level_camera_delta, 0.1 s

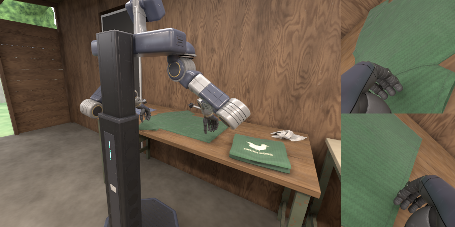R 249 374 976, 0 100 0, 59 0 80, 45, tips 15 17 124, 21 77 125, 4 77 125, -12 78 122, -28 80 109. L -187 375 1182, 0 100 0, -60 0 -80, 45, tips 15 -17 124, 21 -77 125, 4 -77 125, -12 -78 122, -28 -80 109. Base. Camera 1243, 1 26 97, 100 -2 0

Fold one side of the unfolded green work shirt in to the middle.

R503518501501500499501t500500500i500500500m500500500r500500500l500500500 L496518498500500500501t500500500i500500500m499500500r500500500l500500500 B500500500
